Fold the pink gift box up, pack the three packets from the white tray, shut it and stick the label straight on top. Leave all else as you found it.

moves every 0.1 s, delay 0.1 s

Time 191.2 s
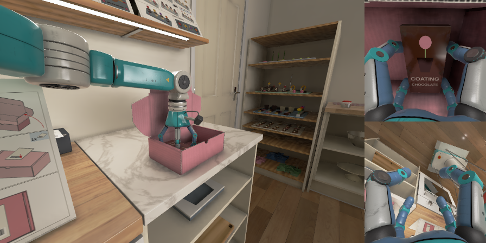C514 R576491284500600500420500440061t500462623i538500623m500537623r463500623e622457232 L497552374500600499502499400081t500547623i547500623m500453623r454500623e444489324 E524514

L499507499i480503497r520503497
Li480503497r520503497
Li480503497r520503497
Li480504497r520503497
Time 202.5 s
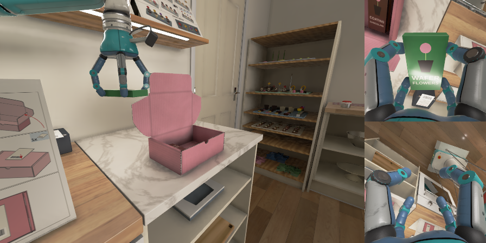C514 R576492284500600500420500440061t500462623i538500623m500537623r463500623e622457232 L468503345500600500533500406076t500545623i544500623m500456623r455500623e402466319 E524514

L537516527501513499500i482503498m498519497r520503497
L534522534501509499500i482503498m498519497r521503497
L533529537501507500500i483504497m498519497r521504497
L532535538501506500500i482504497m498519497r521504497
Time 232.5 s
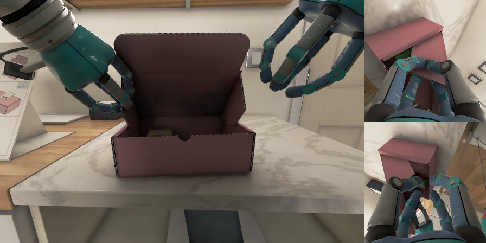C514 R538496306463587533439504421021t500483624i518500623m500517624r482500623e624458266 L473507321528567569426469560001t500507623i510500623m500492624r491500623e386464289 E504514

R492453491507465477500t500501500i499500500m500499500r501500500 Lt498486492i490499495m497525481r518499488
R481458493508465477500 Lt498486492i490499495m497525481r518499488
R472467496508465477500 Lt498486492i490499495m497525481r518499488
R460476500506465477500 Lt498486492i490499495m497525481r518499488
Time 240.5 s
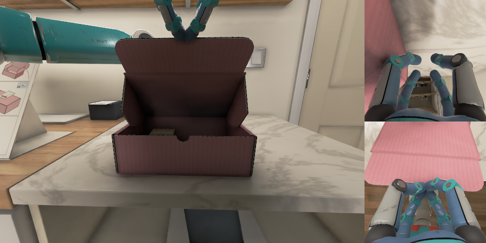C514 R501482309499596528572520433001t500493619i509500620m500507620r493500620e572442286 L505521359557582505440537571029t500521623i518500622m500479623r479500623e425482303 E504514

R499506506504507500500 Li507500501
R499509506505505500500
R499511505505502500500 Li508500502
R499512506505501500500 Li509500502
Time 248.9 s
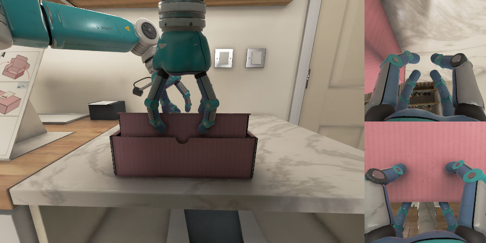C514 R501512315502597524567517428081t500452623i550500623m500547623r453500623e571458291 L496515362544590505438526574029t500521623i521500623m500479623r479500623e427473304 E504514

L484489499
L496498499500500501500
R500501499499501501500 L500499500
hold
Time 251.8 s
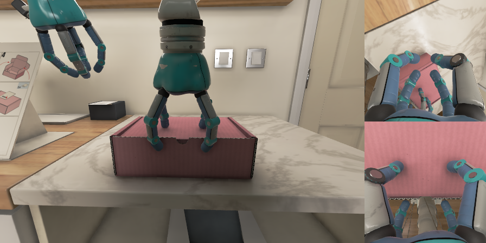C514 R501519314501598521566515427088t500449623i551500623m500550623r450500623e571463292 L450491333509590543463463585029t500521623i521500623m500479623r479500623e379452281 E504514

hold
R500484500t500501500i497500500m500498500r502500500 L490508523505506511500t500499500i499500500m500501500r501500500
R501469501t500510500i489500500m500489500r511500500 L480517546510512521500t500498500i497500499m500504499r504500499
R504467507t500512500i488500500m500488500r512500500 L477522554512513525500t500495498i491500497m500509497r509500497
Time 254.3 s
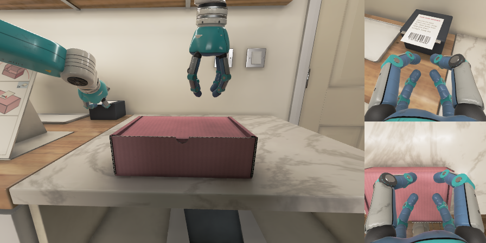C514 R515502344501597524567517428040t500473623i526500623m500527623r473500623e574457291 L424514394473545585557437552026t500520623i519500623m500480623r480500623e394469295 E504514

L488511528
L486513536
L489506530
L493499518
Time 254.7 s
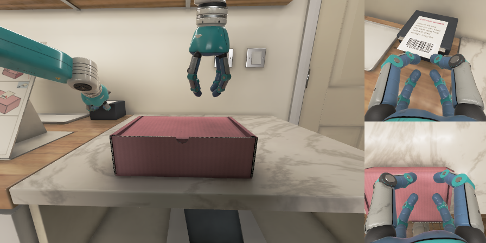C514 R515502344501597524567517428040t500473623i526500623m500527623r473500623e574457291 L419519406472546585557437553026t500520623i519500623m500480623r480500623e403475299 E504514

L497496507
hold
hold
hold
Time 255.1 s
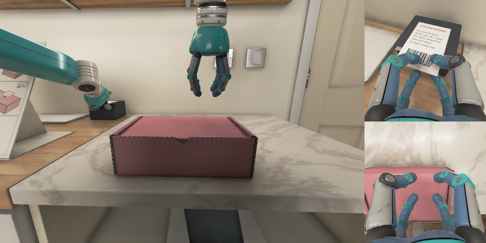C514 R515501344501597524567517428040t500473623i526500623m500527623r473500623e574457291 L418518410473546585557437552026t500520623i519500623m500480623r480500623e405476300 E504514

Lt500495500i496500500m500505500r505500500
hold
Lt500494500i496500500m500505500r505500500
Lt500495500i496500500m500505500r505500500
Lt500495500i496500500m500505500r505500500
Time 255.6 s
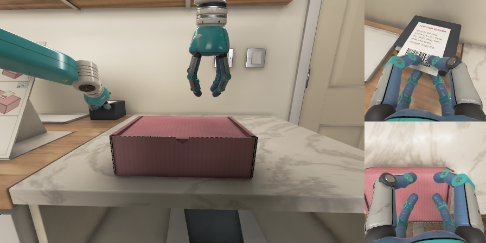C514 R515501344501597524567517428040t500473623i526500623m500527623r473500623e574457291 L418518410473546585557437552017t500515623i516500623m500484623r484500623e405476300 E504514

Lt500495500i495500500m500505500r505500500
Lt500495500i495500500m500505500r505500500
Lt500494500i495500500m500505500r506500500
Lt500500499i495500500m500506500r506500500
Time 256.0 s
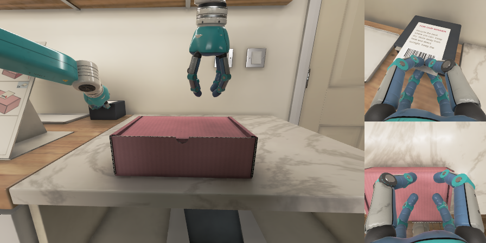C514 R515501344501597524567517428040t500473623i526500623m500527623r473500623e574457291 L418518410473546585557437552006t500509624i511500623m500489624r489500624e405476300 E504514

Lt500497498i498500499m500503498r503500498
L499499500t500494496i493500496m500507495r508500495
Lt500490495i489500493m500512492r512500492
Lt500492496i490500494m500510494r511500494
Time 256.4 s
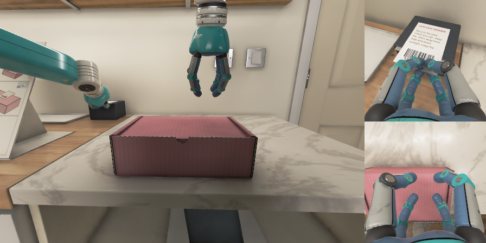C514 R515501344501597524567517428040t500473623i526500623m500527623r473500623e574457291 L418518410473545585557437552003t500507623i509500623m500491623r491500624e405476300 E504514

Lt500492496i489500493m500511494r512500493
Lt500491496i487500493m500512494r513500493
Lt500491495i486500492m500513493r514500492
hold
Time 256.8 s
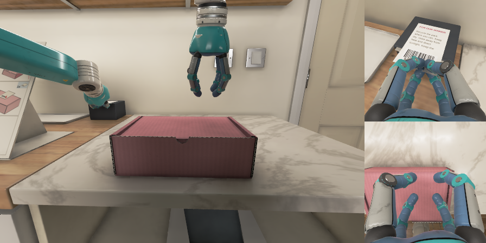C514 R515501344501597524567517428040t500473623i526500623m500527623r473500623e574457291 L418518410473545585557437552001t500507623i509500623m500492623r492500623e405476300 E504514

L501499497t500491495
L503496494500499500500
L506487485
L511475472
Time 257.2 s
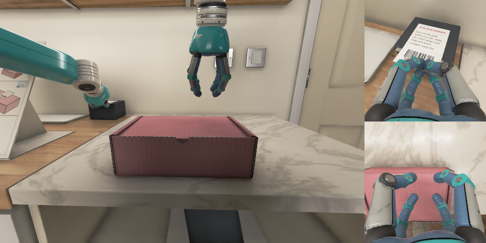C514 R515502344501597523567517428040t500473623i526500623m500527623r473500623e574457290 L419517409472545585557437552000t500506623i508500623m500492623r492500624e403474298 E504514

L512463465t500494497i492500496m500509495r508500495
L509459469t500493496i491500495m500510494r510500494
L510467472t500492495i490500494m500511493r511500493
L513481471t500491494i489500493m500512492r513500492
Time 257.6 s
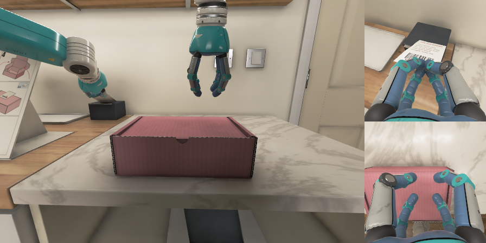C514 R515501344501597524567517428040t500473623i526500623m500527623r473500623e574457291 L423504397472545585557437552000t500506623i507500622m500493623r493500623e395465295 E504514

L515492470t500491495e493489494
L517496470t500492496i491500495m500510494r510500494e495490495
L519496470t500494497i493500497m500508496r508500496
L521498470i493500496
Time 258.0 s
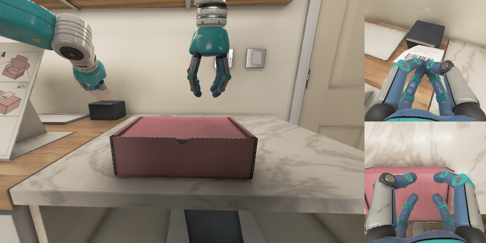C514 R515502344501597524567517428040t500473623i526500623m500527623r473500623e574457291 L430500382472545585557437552000t500506623i507500622m500493622r493500623e391460291 E504514

L523497470
L526497469500501500500t500493496
L528497469
L530498469
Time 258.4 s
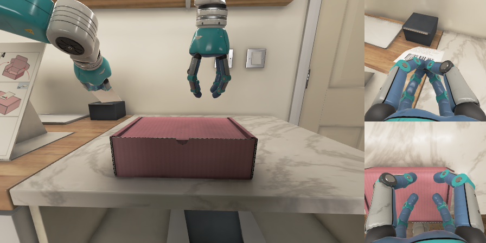C514 R515502344501597524567517428040t500473623i526500623m500527623r473500623e574457291 L441499369473545585558437552000t500506623i507500622m500493623r492500623e393458292 E504514

L532498469e518494508
L534498469
L536498468
L537498468
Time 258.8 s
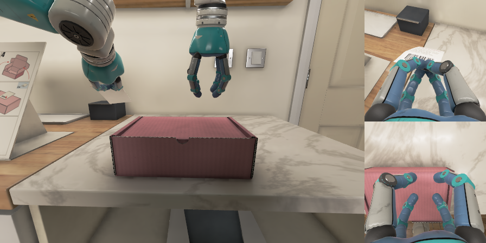C514 R515502344501597524567517428040t500473623i526500623m500527623r473500623e574457291 L453499357473544585558437551000t500506623i507500622m500493623r492500623e399456295 E504514

L540498468499500500500e537491510
L542498468e547478506
L545498467e554470501
L546498466e560468495
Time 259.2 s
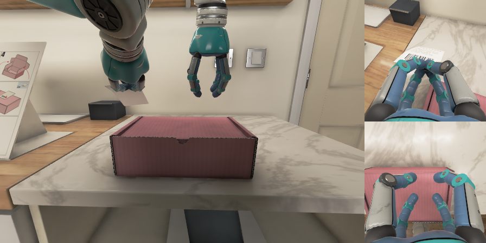C514 R515502344501597524567517428040t500473623i526500623m500527623r473500623e574457291 L473499341473545585558437552000t500506623i507500622m500493623r492500623e422449299 E504514

L548498467e565466487
L551498467e566472481
R500499499 L553498466500501500500e564482478
L555498466
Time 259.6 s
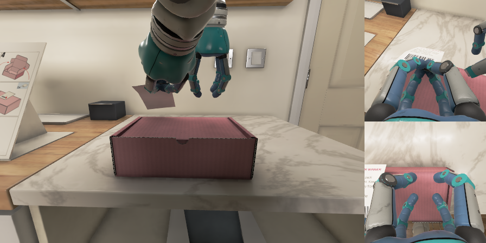C514 R515502344501597524567517428040t500473623i526500623m500527623r473500623e574457291 L495498326473545585558437551000t500506623i507500622m500493623r492500623e451437291 E504514

L543498473e539511491
L519500487
L503499498
hold
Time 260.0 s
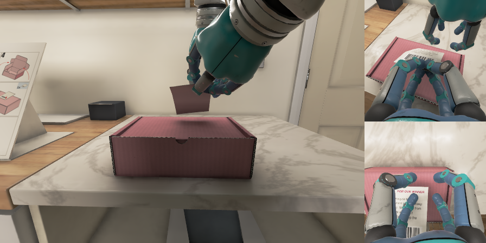C514 R515502344501597524567517428040t500473623i526500623m500527623r473500623e574457291 L509499318473545585559437551000t500506623i507500622m500493623r492500623e461440288 E504514

hold
Le498504503
Le496511507
Le494516510
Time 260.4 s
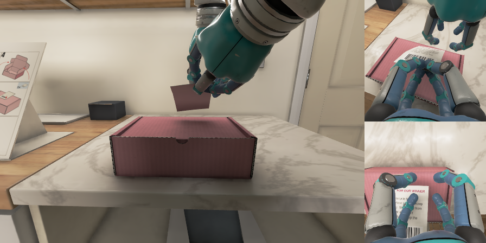C514 R515502344501597524567517428040t500473623i526500623m500527623r473500623e574457291 L509498318474545586559437551000t500506623i507500622m500493623r492500623e461442290 E504514

R498500499 L501503501500500502500
R492504499498500499500 L502511504501501507500
R488508497495500499500 L503518504501502510500e511518502
R487510493494500500500 L501521496e508524505
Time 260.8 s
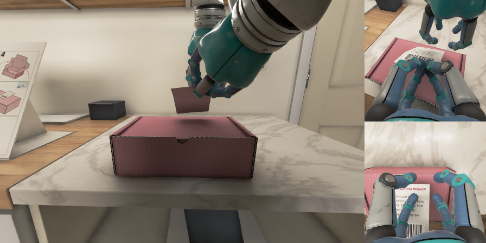C514 R513503344501598521567515427040t500473623i526500623m500527623r473500623e570458292 L509502319472542586563441550000t500506623i507500622m500493623r492500623e463448292 E504514

R488511490493500500500 L500522490500501502500e506523505
R490511486491500500500 L500522488e506523504
R493510487492500501500 L500518490
R496505493 L500509495
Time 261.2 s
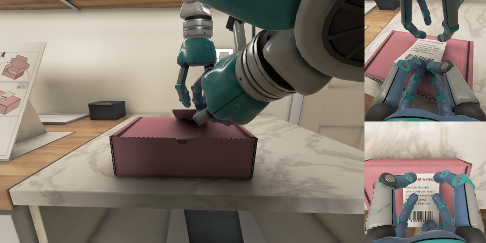C514 R508509339501600509567506426040t500473623i526500623m500527623r473500623e566462292 L510512316471541586566443549000t500506623i507500622m500493623r492500623e465458293 E504514

R499500498499500500500
hold
hold
hold
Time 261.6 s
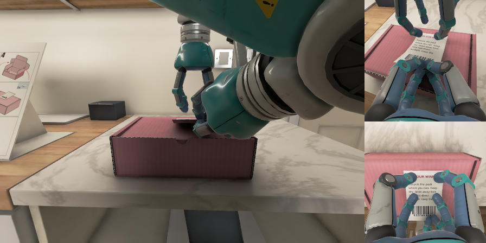C514 R507510338501600507567505426040t500473623i526500623m500527623r473500623e565462292 L510514315471541586566443549000t500506623i507500622m500493623r492500623e465458293 E504514

hold
L499499500
hold
Lt500492496r507501496
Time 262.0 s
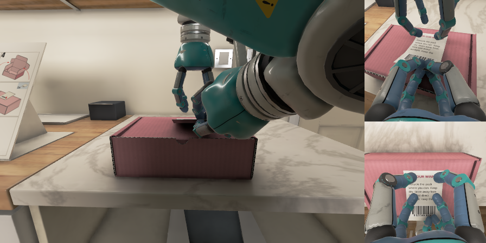C514 R507510338501600507567505426040t500473623i526500623m500527623r473500623e565462292 L509514315471541586566443549000t500506623i507500622m500493623r492500623e465458293 E504514

hold
hold
R500506495497500500500
R500513492495500500500
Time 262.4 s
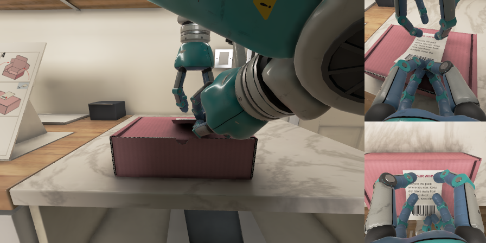C514 R507510338501600507567505426040t500473623i526500623m500527623r473500623e565463292 L509514315471541586566443549000t500506623i507500622m500493623r492500623e465458293 E504514

R500513493
R500508496
R500506498501500500500
R500505499
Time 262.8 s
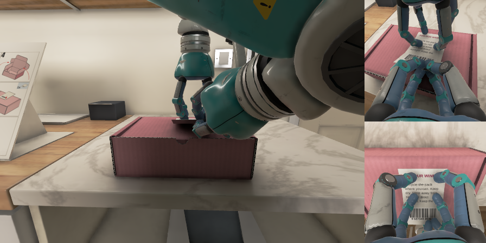C514 R507516336501600503567502426040t500473623i526500623m500527623r473500623e566465293 L509514315471541586566443549000t500506623i507500622m500493623r492500623e465458293 E504514

R500504499 Lt500492495i492500496m500509495r508501496
Lt500491494i490500495m500511494r510501495
Lt500490494i489500494m500512493r511501494
Rr499500501 Lt500489493r512501493
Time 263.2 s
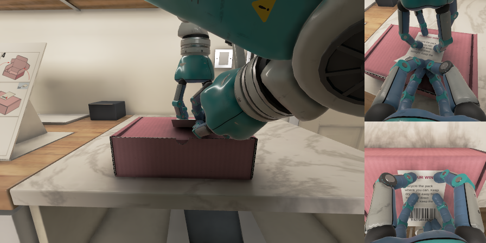C514 R507516336501600503567502426040t500473623i526500623m500526622r474500622e566466293 L509514316471542586566443549000t500506623i507500622m500493623r492500623e465458294 E504514

Rm500501501 L500499499i489500493r512501493
Lr512501493
Rr499500502
hold
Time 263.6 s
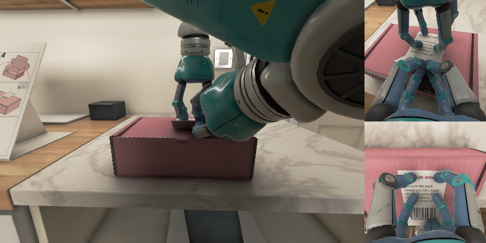C514 R507516336501600503567502426040t500473623i526500623m500526623r474500623e566466293 L509515316471542586566443550000t500506623i507500622m500493623r492500623e465459294 E504514

Rt500500501 L500497499t500491495i490500495m500511494r510501495
Rm500501501 Lt500496498i496500498m500505498r504500498
Ri500500501r498500501 Lt500501500i501500500m500499500r499500500
Rm500501501 Lt500502500i502500500m500498500r498500500
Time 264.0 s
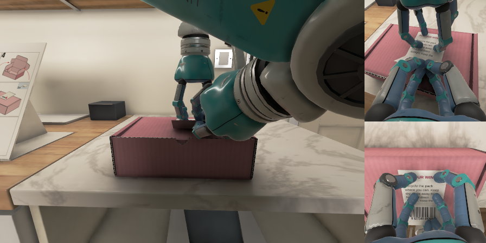C514 R507516336500600503567502426040t500473623i527500623m500527623r474500623e566466293 L509514316471542586566443550000t500506623i508500622m500493623r492500623e465459294 E504514

Rt500500499 Lt500503500i503500500m500497500r497500500
Rr497500501 Lt500503499i503500499m500496499r496500499
Lt500510500i510500500m500490500r490500500
Ri500500499 Li508500500m500492500r489500499
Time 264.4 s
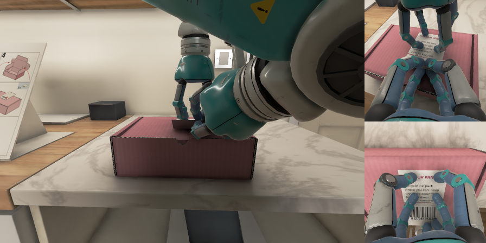C514 R507516336501600503567502426040t500473623i527500623m500526623r474500623e566466293 L509514316471541586566443549008t500510623i511500622m500489623r489500623e465458294 E504514

Li506500501r489500500
Lr489500501
Ri500500501r497500501 Lr490500501
Rt500500501i500500501
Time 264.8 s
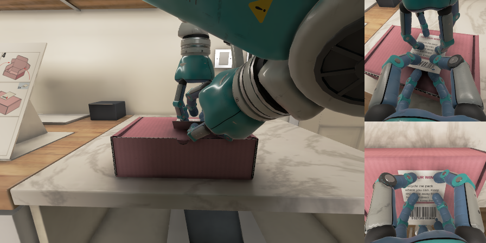C514 R508516336501600503567502426040t500473623i526500622m500527623r474500623e566466293 L509514316471541586566443549023t500518623i518500623m500482623r484500622e465458294 E504514

Rr496500501 Lr490500502
hold
hold
L501501494498500500500r493500502
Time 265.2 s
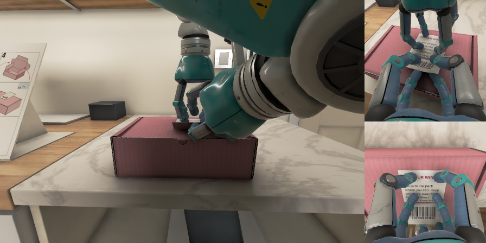C514 R507516336501600503567502426040t500473623i527500623m500527623r474500623e566466293 L509514316471541586566443549024t500519623i518500623m500482623r480500622e465458294 E504514

L501500490497500500500
L500500488497500500500r494500502
Rt500500499m500502500 L500501488497500500500r495500502
Rr496500500 L500501492498500500500r496500502
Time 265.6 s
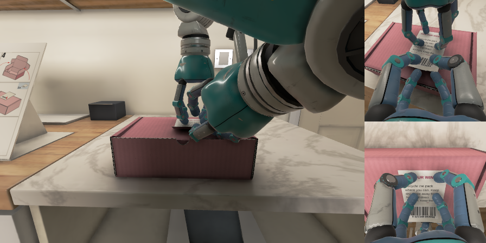C514 R507516336501600503567502426040t500473623i526500623m500527623r473500623e566466293 L509513312471544585565444551024t500519623i518500623m500482623r478500623e465458294 E504514

Lr497500502
Ri501500500
Rt500500501 Lr497500501
Rr498500501 L499499497497500500500r498500501
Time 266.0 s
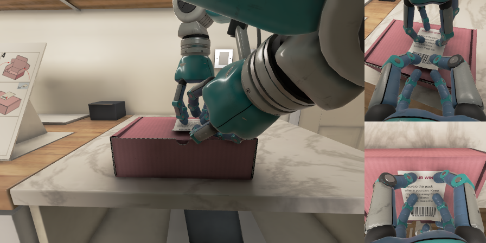C514 R508517336501600504567502426040t500473622i526500623m500527623r472500623e566466293 L509513311471545584564444552024t500519623i518500623m500482623r479500624e465458294 E504514

R499499499m500501501 L499488491489499498500e493483499
R500495498t500502499i497500499m500497499r503500499 L498477486482498495500r499500500e485468498
R500492495t500505498i492500498m500492498r508500498 L493474490481498494500r503500499e476466499
R499491493t500499500i501500500m500499500r502500500 L485477497483498495500e469470501
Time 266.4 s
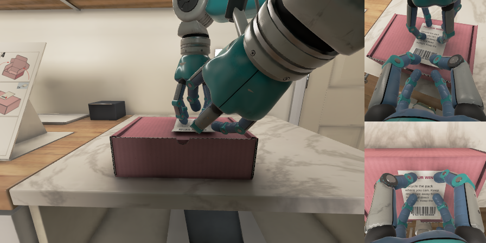C514 R508516335501600503567502426038t500475623i525500622m500526623r473500623e567465293 L509507307472561574561452563024t500519623i518500623m500482623r477500625e459447293 E504514

R499493490i503500501m500502501 L471481503485499496500r503500499e459467499
R500494488499500500500 L458484506487499497500r502500499e448470499
R499496486 L454486507489498497500e444483501
R499497486 L456488508490498497500
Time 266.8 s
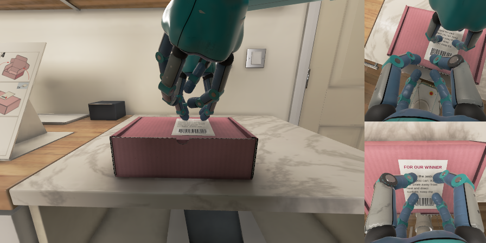C514 R507513331500600503567502426039t500473623i526500623m500526623r474500623e569464292 L494500309475577558557463573024t500519623i518500623m500482623r480500623e437436293 E504514

R500499486 L459489509490499497500
R500500485 L460490509491499498500
R499500484501500500500 L460491510492499498500
R499500485 L463493510492499498500
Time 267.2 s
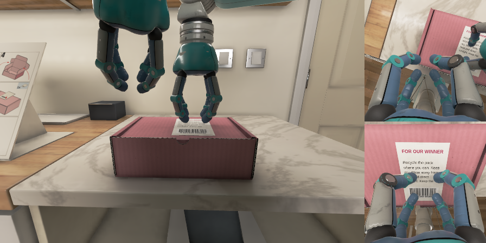C514 R507513325501600503567502426039t500473623i526500623m500526623r474500623e572463292 L476496313478586546554472579024t500519623i518500623m500482623r481500623e414436292 E504514

R500503490 L477495506
R500506495 L492498501
R500507498 L500498499500500500500
R500507498
